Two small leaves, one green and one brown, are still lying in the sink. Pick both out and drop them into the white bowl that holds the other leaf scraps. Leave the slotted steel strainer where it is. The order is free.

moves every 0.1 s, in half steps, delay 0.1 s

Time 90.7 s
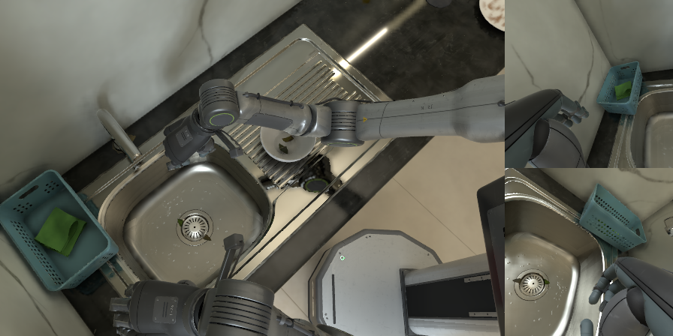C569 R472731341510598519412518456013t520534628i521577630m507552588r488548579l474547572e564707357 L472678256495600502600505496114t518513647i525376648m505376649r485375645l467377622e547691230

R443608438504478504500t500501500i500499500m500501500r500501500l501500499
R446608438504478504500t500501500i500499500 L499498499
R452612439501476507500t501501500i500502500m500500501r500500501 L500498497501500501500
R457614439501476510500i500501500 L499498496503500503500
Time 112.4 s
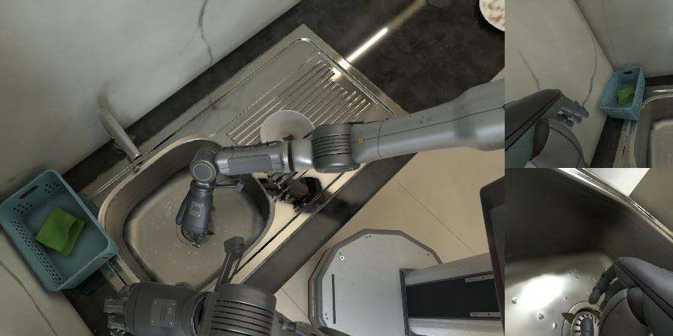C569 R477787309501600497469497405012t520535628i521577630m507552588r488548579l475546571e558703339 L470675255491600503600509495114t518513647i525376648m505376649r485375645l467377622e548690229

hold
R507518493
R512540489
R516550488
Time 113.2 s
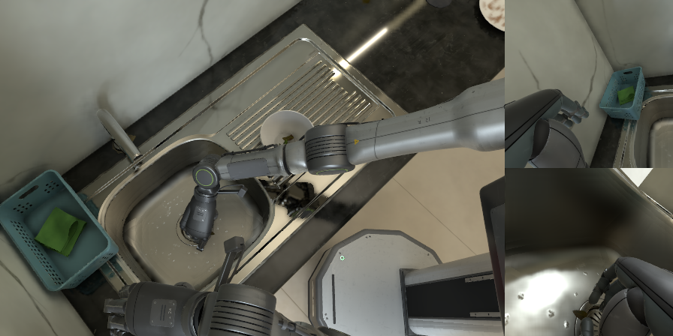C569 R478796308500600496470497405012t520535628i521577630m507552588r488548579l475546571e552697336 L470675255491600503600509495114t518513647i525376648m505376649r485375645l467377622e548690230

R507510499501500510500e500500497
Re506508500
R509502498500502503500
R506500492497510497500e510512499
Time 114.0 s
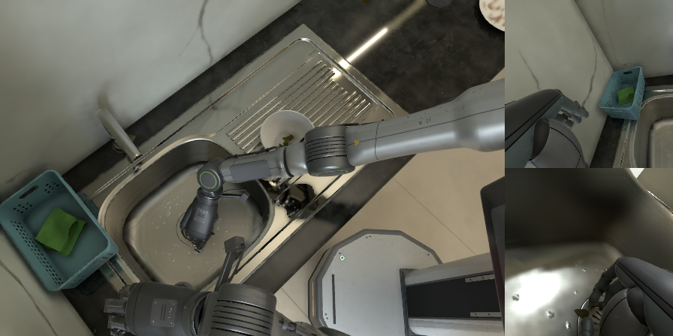C569 R477798307498600495461495408011t520536627i521577629m507552588r488548579l475546571e553698335 L470675255491600503600509495114t518513647i525376648m505376649r485375645l467377622e548690229

R494500479493536490500t500499502
R494500484493534490500
R496500487493532490500
R499500490492530491500
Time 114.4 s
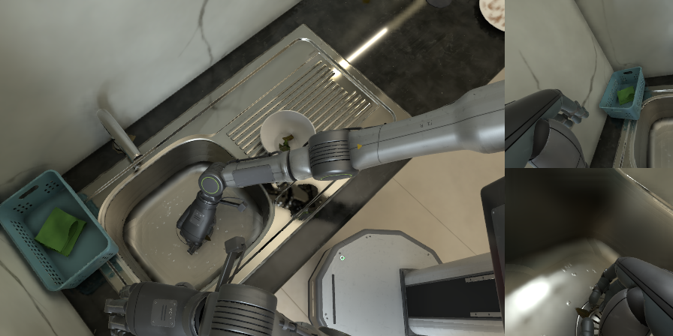C569 R475798304502600492444495418012t520535628i521577630m507552588r488548579l475546571e555700333 L471675255491600503600509495114t518513647i525376648m505376649r485375645l467377622e548690229

R500502492492528491500
R500502492495530494500t501500502
R500502489496534496500
R502502487499536499500
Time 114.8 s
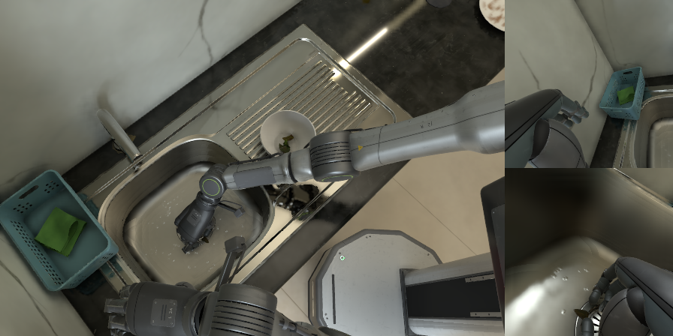C569 R473798303506599488431496428013t520535628i521577630m507552588r488548579l475546571e556701333 L471675255491600503600509495114t518513647i525376648m505376649r485375645l467377622e548690229

R503500489499536501500
R505500490499526501500
R505502493499516501500t501500501
R506502495
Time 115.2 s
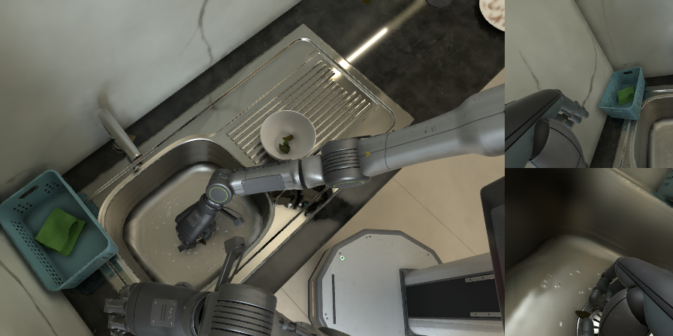C569 R472798301504599487418496442012t520535628i521577630m507552588r488548579l475546571e565709332 L471675255491600503600509495114t518513647i525376648m505376649r485375645l467377622e548690229

hold
Rt501500501
hold
R507504496
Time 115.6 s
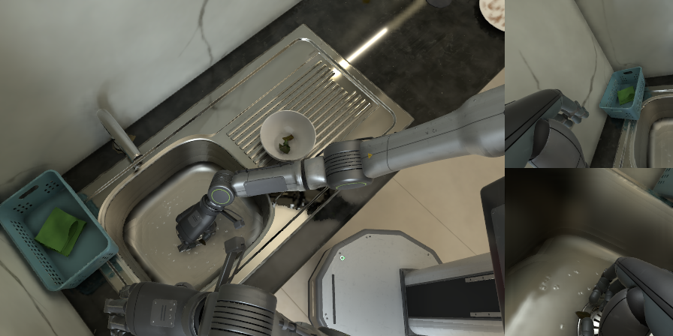C569 R472798301504599486417496445012t520536628i521577630m507552588r488548579l475546571e566710332 L471675255491600503600509495114t518513647i525376648m505376649r485375645l467377622e548690229

R507508496500500500500
R509510495
hold
R509510495t500502501i500497500
Rt500503501i500495500
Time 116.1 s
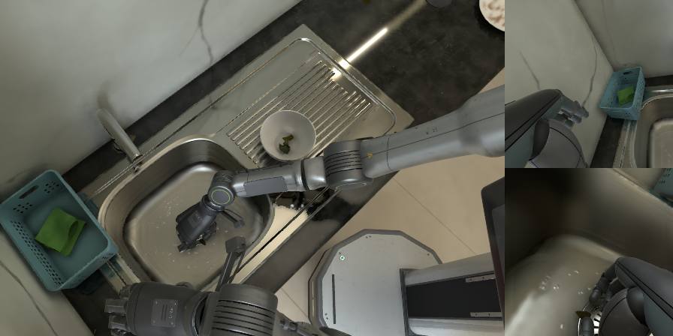C569 R472798301504599487417496445012t520536627i521577630m507552588r488548579l475546571e565710332 L471675255491600503599509495114t518513647i525376648m505376649r485375645l467377622e548690229

Rt500503501
Ri500495500
Rt500502501i500495500
hold
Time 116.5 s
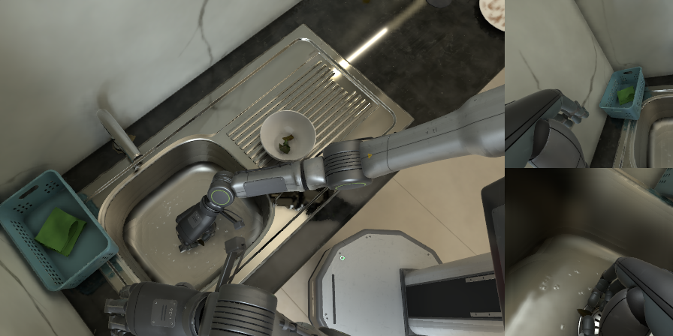C569 R472798301504599487417496445006t520538627i521571630m508552588r488548579l475546571e565710331 L471675255491600503600509495114t518513647i525376648m505376649r485375645l467377622e548690229

Rt500502501i500495500
Rt500502501i500495500
Rt500502501
Rt501498501i500500501
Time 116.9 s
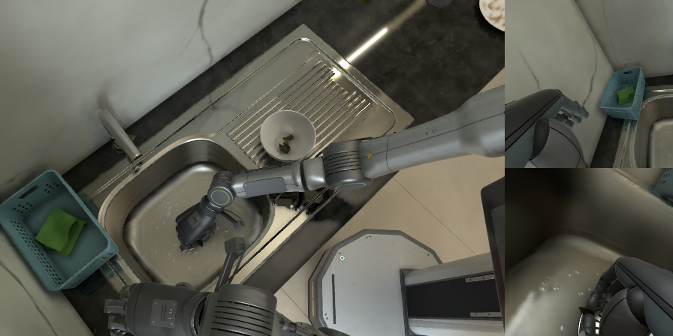C569 R472799301504599486417495445002t520540627i522566630m508552588r488548579l475546571e565710331 L471675255491600503600509495114t518513647i525376648m505376649r485375645l467377622e548690229

Rt501501500i501498499m500500499r500500499l500500499
Rt501502500i501497498m500500496r500500496l500500497
R510504499l501500497
R510496496t501503500m500500496r500500496l501501497
R509490498i500496499m500500496r500500497l501501497
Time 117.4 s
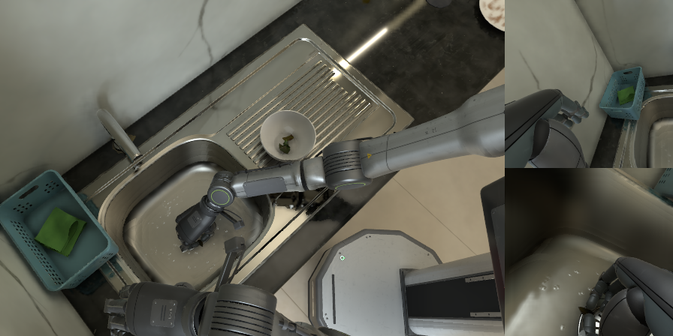C569 R472799301504599486417495445001t520540626i523566629m508552585r488548575l475546568e565710331 L471675255491600503600509495114t518513647i525376648m505376649r485375645l467377622e548690229

R509484498m500500496r500500497l500500497
R509478498m500500496r500501497l500500497
R506474497t500503499i500497499m500500496r500501497
R506476497m500501497l500501498
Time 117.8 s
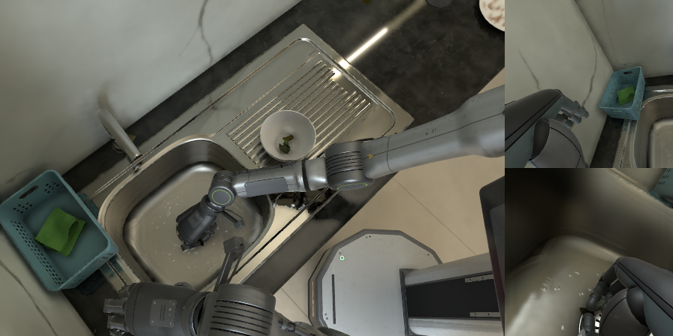C569 R472797301504599486417496445000t521541627i522564629m508552580r489548572l475547565e568712332 L470675255492600503600509495114t518513647i525376648m505376649r485375645l467377622e548690229

R504478496t501504499i501497499r499501498
R505480493
R505480490
R508480488i500496498r500502499l500501499
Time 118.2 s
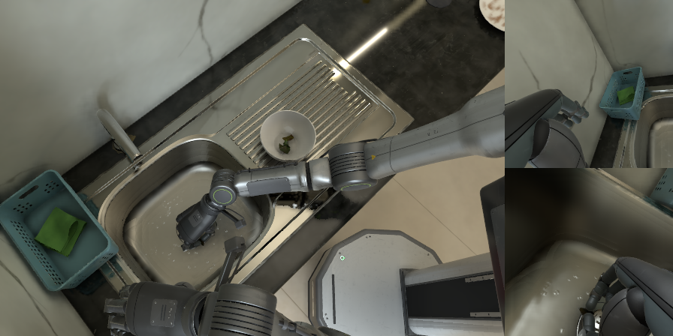C569 R473794300504599486417496445000t521542627i523564630m508553577r488549569l474548563e570713332 L471675255491600503600509495114t518513647i525376648m505376649r485375645l467377622e548690229

R509478486
R511474485
R509470486
R507472490
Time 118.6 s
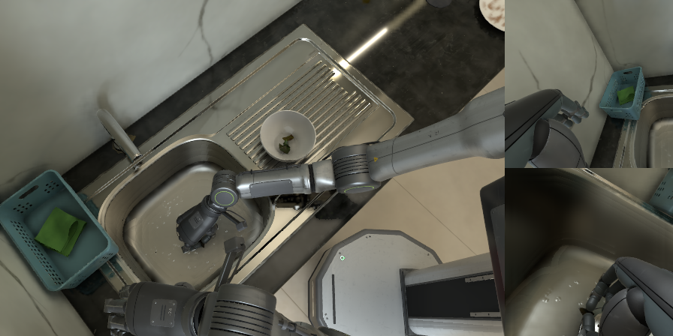C569 R474791298504599486417496445000t521541628i522564630m508553577r488551568l474549562e572715331 L471675255491600503600509495114t518513647i525376648m505376649r485375645l467377622e548690229

hold
hold
hold
hold
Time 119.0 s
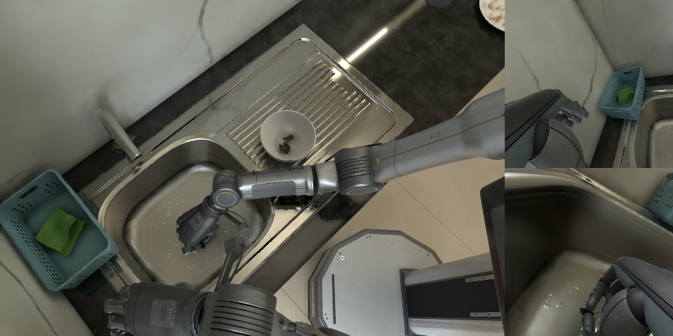C569 R474788297504599486417496445000t521541628i522564630m508553577r488551568l474549562e574716330 L470675255491600503600509495114t518513647i525376648m505376649r485375645l467377622e548690229

hold
hold
R500498500
R499498499
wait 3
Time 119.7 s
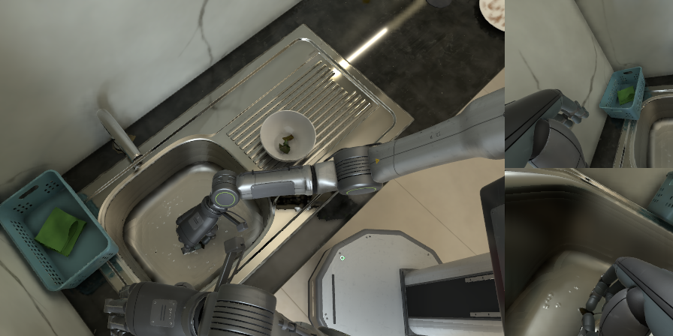C569 R474788297504599486417496445000t521541628i522564630m508553577r488551568l474549562e573716330 L470675255491600503600509495114t518513647i525376648m505376649r485375645l467377622e548690229

R504474499504498504500
R506448500507496510500
R514420509511496515500
R523402522512494519500
R534392540515494522500
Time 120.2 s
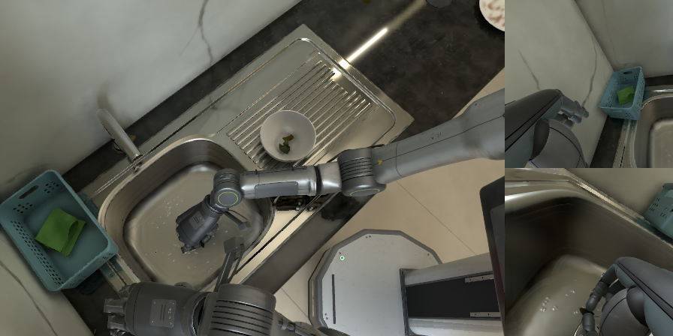C569 R474782298500599489418494443000t521541628i522564630m508553577r488551568l474549562e577718330 L470675255492600503600509495114t518513647i525376648m505376649r485375645l467377622e548690229

R542390557516494523500
R548392573513494523500
R552396580512492522500
R555400586512492522500
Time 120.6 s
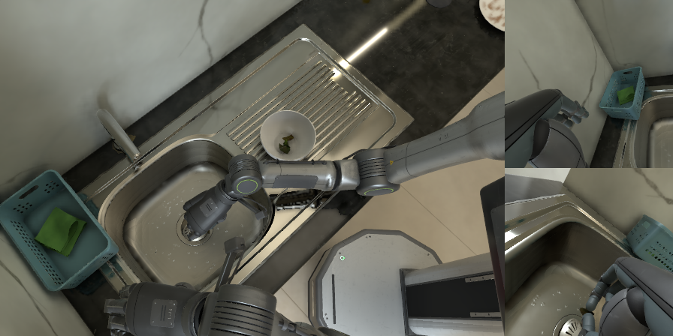C569 R479764306487599497421488440000t521541628i522564630m508553577r488551568l474549562e588724333 L471675255492600503600509495114t518513647i525376648m505376649r485375645l467377622e548690229

R555402586512492522500
R557404586512494522500
R560406586510494523500
R566406583512494525500
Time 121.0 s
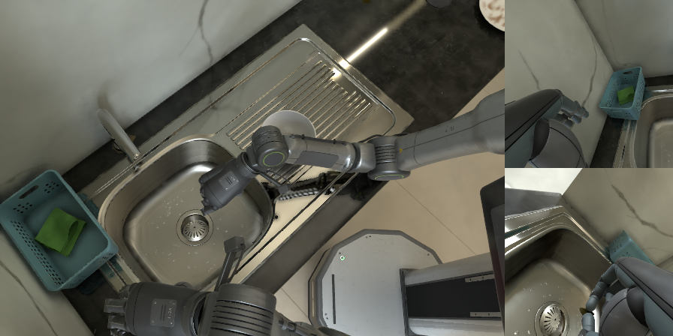C569 R487748320474597503425482436000t521541628i522564630m508553577r488551568l474549562e598727345 L471675255492600503600509495114t518513647i525376648m505376649r485375645l467377622e548690229

R570408582512496525500
R576412580512496527500
R585416577513498529500
R592424576513500532500
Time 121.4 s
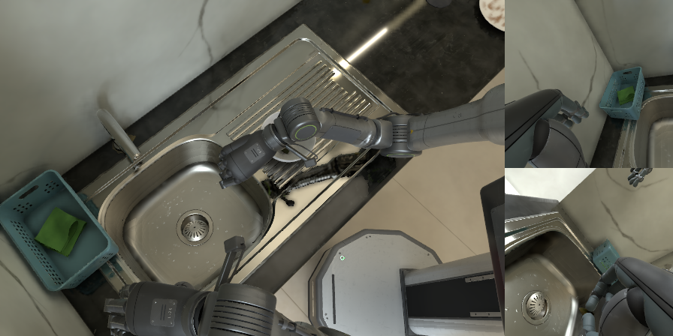C569 R498733334460591508430475433000t521541628i522564630m508553577r488551568l474549562e609727361 L471675255492600503600509495114t518513647i525376648m505376649r485375645l467377622e548690229

R602434575514502533500
R609454574516502535500
R614472574517502536500
R609496568517502533500
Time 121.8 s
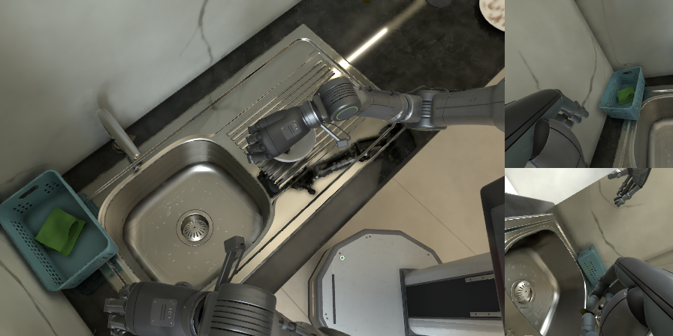C569 R512722347444582515435468432000t521541628i522564630m508553577r488551568l474549562e629723379 L471675256492600503600509495114t518513647i525376648m505376649r485375645l467377622e548690229

R597514561516502529500
R576524547512502522500
R554526535509502516500
R532518520t499498502i499503502m500500502r500499502l501499502
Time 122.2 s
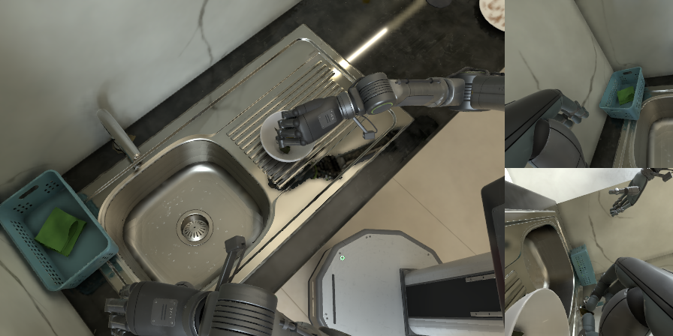C569 R528722357432570522440463429000t521541628i522564630m508553577r488551568l474549562e656716388 L471675256491600503600509495114t518513647i525376648m505376649r485375645l467377622e548690229

R517510509t497488508i497517508r500497504l501498504
Rt498480510i496526509m500499508r500498508l501498507
Rt496479509i497525507m500499505r500499507l500499506
Rt497486505i499515504m500500507r500500505l500500504
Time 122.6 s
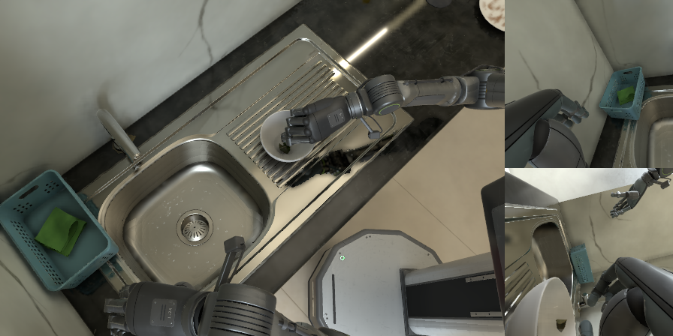C569 R532724360429567523441462429019t518530635i519581637m508552581r488548573l475547566e663714388 L470675255491600503600509495114t518513647i525376648m505376649r485375645l467377622e548690229

Rm500500505l500500502
R501498499
Rr500500501
Rt503500500
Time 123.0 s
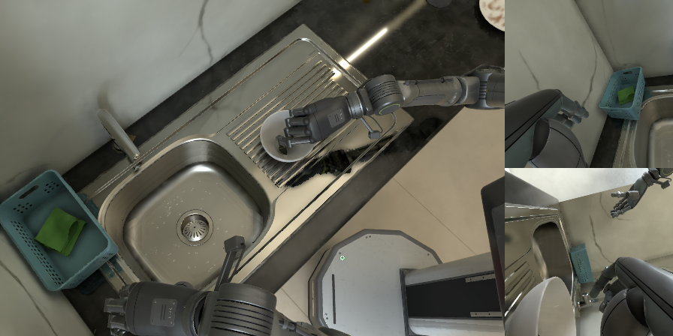C569 R532724360429567524441463429040t515516640i518596641m508552588r488548578l474547570e664714388 L471675256491600503600509495114t518513647i525376648m505376649r485375645l467377622e548690229

hold
hold
R484486488499502496500t500503495i500497495
R464476476496502490500t500504492i500495492
R435466459494502484500t500504492i500496492
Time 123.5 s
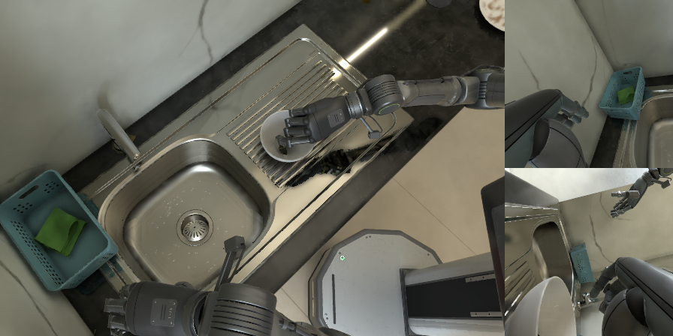C569 R531724360430567524440463429039t518517639i518594640m508552588r488548579l474547571e663714388 L471675255491600503600509495114t518513647i525376648m505376649r485375645l467377622e548690229

R413468447490504477500t501504492i501496493
R395478439487504474500t501504495i501496496
R387494433486504470500t501504497i501496498
R387516430486504470500t501503500i501495500
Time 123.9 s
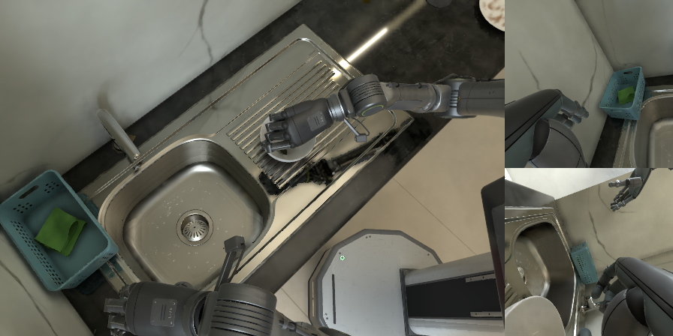C569 R519720353438575521435466432029t519523628i519588630m508552588r488548579l474547571e641721383 L470675255491600503600509495114t518513647i525376648m505376649r485375645l467377622e548690229

R391536429486504470500i501495500
R400556429486506470500t500502500i500495500
R408570430486506473500t500504500i500495500
R419580430487508474500t501504500i501495500
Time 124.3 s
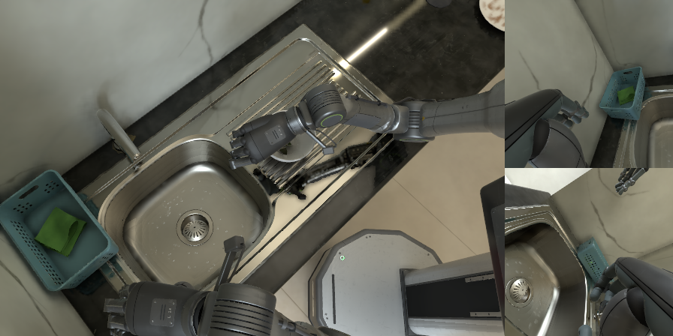C569 R501726342453587516428472436023t520526628i520581629m508552588r488548579l474547571e615726367 L470675255491600503600509495114t518513647i525376648m505376649r485375645l467377622e548690229

R426588432488510475500t501504500i501495500
R433594431490510477500t501503500i501495500
R438598430489510480500t500503500i500495500
R441600427489512480500t500504500i500495500
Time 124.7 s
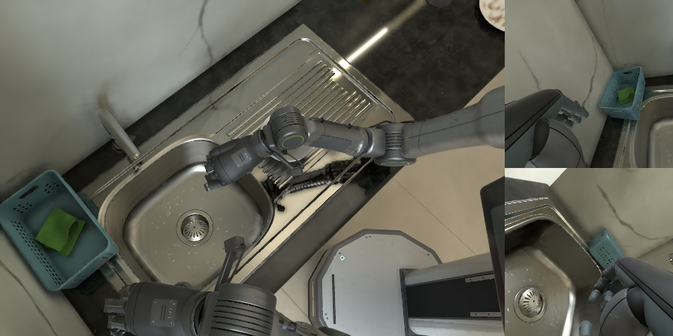C569 R488740331467594511421479442015t520531628i521575630m508552588r488548579l474547571e601727351 L471675255491600503600509495114t518513647i525376648m505376649r485375645l467377622e548690229

R445600426491512481500t500504500i500495500
R448602426491512481500t500504500i500495500
R449602427491512481500t500504500i501495500
R448606431489514480500t500504500i501495500
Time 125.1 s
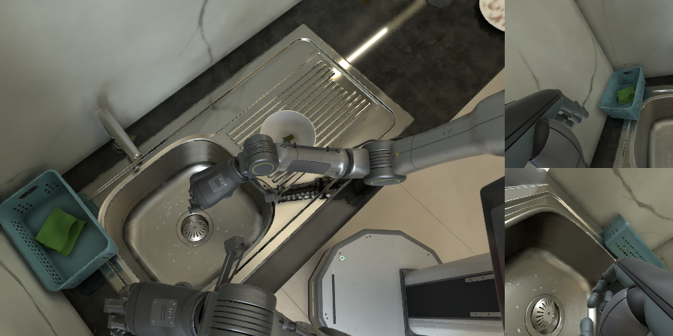C569 R479757319480598507416486448007t521536628i522569630m508552588r488548579l474547571e592726338 L471675255491600503600509495114t518513647i525376648m505376649r485375645l467377622e548690229

R452608439491514478500t500504500i501495500
R460610450491514481500t500504500i500495500
R470606465492514483500t500505500i500497500
R485592481496514487500t500505500
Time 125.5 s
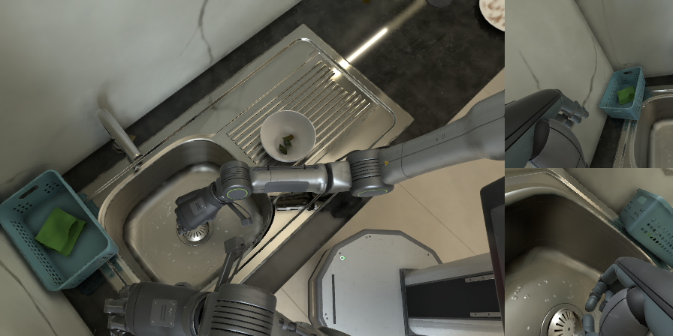C569 R471775308493600502411495455000t521541629i523563630m508552588r488548579l474547571e581720330 L470675255491600503600509495114t518513647i525376648m505376649r485375645l467377622e548690230

R495574494498512491500t500505500
R501556501t500505500
R503544503t500502499
R503536503t501506496i501494496m500500499r500500499l501500499
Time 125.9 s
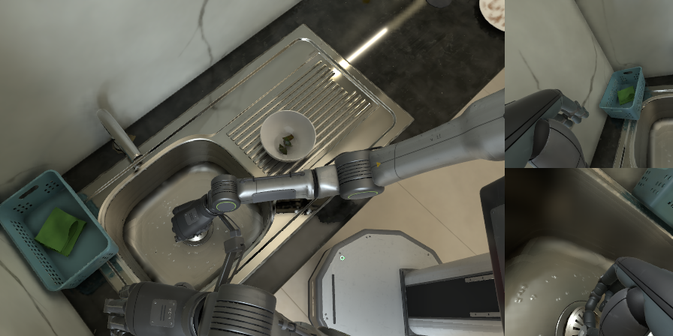C569 R469788305500600500408500460000t521547629i522562630m508552588r488548579l474547571e574716328 L471675255491600503600509495114t518513647i525376648m505376649r485375645l467377622e548690230

R503530503t501502498i501497498m500500496r500500496l501501497
R501524501500500500500t500502499
R503520500m500500496r500500496l500500497
R501518499t500502499m500500496r500501497l500500497
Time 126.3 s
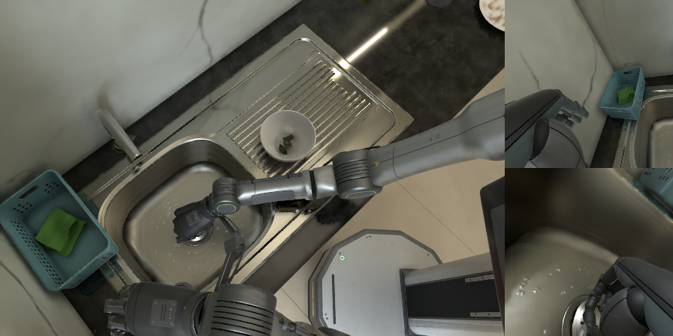C569 R469794306500600500408500461000t521547628i523561629m508552585r488548575l475547568e572715328 L471675255491600503600509495114t518513647i525376648m505376649r485375645l467377622e548690229

R503516500
R504518502t501505497i501495497m500500499l500500499
R504522502t502513493i502487492
Rt503520488i504481486m500501498r500501498l500501499
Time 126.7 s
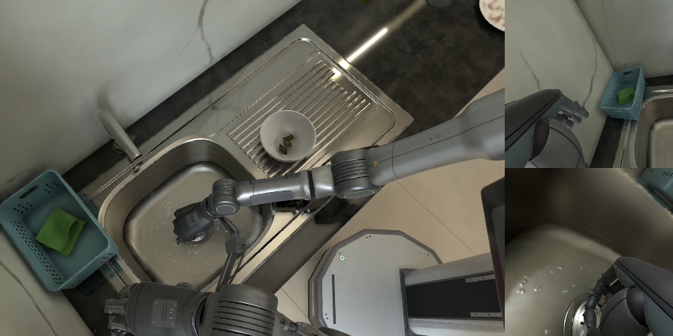C569 R469796305500600500408500461000t521548626i523561629m508552581r488549573l475547565e571714328 L471675255491600503599509495114t518513647i525376648m505376649r485375645l467377622e548690229

R507518502t504521489i504480487m500500496r500501497l501501498
R507506502r500501497l501501497
R507490502t504521489i504481487m500500497r499501497
R507472502m500501497r499501497l500501498
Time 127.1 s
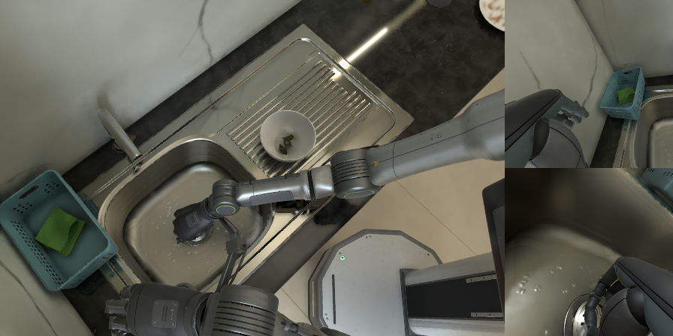C569 R468796305499600500408500461000t520548626i523560628m508552578r488550570l475548563e570713328 L471675255491600503599509495114t518513647i525376648m505376649r485375645l467377622e548690229

R506454500
R504438499t504521487r500501498l500501499
R504436499
R503454500
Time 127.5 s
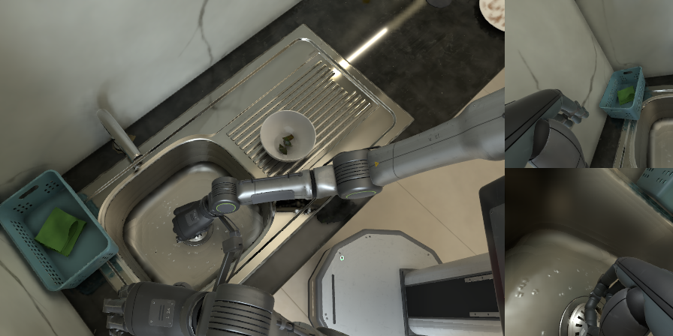C569 R469791305500600500408500461000t520549627i523560629m508553575r488551567l474550561e574716328 L470675255492600503600509495114t518513647i525376648m505376649r485375645l467377622e548690229

R503476500
hold
Rt504519488i504483487m500501498r500501498l500500499
Rt503514491i503487490m500501497r500501497l500501498
